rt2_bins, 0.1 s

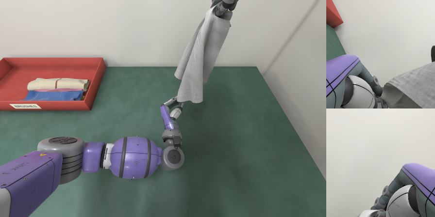R 478 -112 439, 54 -1 -84, 84 0 54, 0, tips 13 38 124, 22 49 125, 6 51 126, -13 47 122. L 486 -74 138, 74 -67 13, -67 -74 0, 0, tips 15 -46 124, 22 -53 126, 5 -44 124, -13 -47 121. Base. Head 0 54. Camera 140 0 549, 59 0 -81, 0 -100 0

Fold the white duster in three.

0 128 128 128 128 128 128 254 128 128 128 128 128 128 128 128 128 128 128 128 128 128 128 128 128 128 255 128 128 128 128 128 128 128 128 128 128 128 128 128 128 128 128 128
